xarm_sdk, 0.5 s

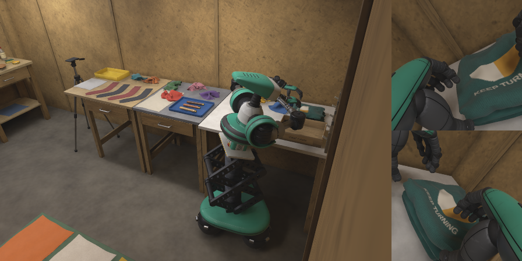R 499 296 104, 36 15 -92, 92 13 38, 62, tips 15 8 124, 21 86 126, 4 86 125, -13 86 122, -28 88 109. L 578 424 107, 28 -29 -91, -83 41 -39, 62, tips 15 -8 125, 21 -85 125, 4 -86 125, -13 -86 121, -27 -88 109. Base. Camera -429 -1569 1164, 8 84 -53, 99 -13 -5
right.set_servo_cartesian([499.3, 296.4, 104.0, 157.7, -5.0, 100.4])
right.set_gripper_position(553)
right.move_thumb(15.1, 8.0, 124.2)
right.move_index(21.0, 85.5, 125.5)
right.move_middle(4.0, 85.5, 124.9)
right.move_ring(-12.6, 86.2, 121.9)
right.move_little(-27.8, 87.9, 109.3)
left.set_servo_cartesian([578.1, 424.3, 106.6, -157.0, -7.2, -119.3])
left.set_gripper_position(553)
left.move_thumb(15.1, -8.2, 124.8)
left.move_index(20.8, -85.5, 125.3)
left.move_middle(4.2, -85.9, 125.1)
left.move_ring(-12.8, -86.3, 121.3)
left.move_little(-27.4, -88.2, 109.4)
base.move(0.0, 0.0, 0.0)

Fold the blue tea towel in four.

right.set_servo_cartesian([488.8, 285.8, 166.8, 160.0, -3.8, 103.3])
right.set_gripper_position(552)
right.move_thumb(15.2, 8.1, 124.2)
right.move_index(20.8, 85.8, 125.2)
right.move_middle(4.0, 86.0, 124.8)
right.move_ring(-12.6, 86.4, 121.9)
right.move_little(-27.7, 88.1, 109.3)
left.set_servo_cartesian([557.8, 433.7, 167.4, -160.4, -6.6, -117.4])
left.set_gripper_position(554)
left.move_index(20.5, -85.7, 125.7)
left.move_middle(4.2, -86.0, 125.1)
left.move_little(-27.7, -87.5, 109.3)
base.move(0.1, -0.1, 0.0)
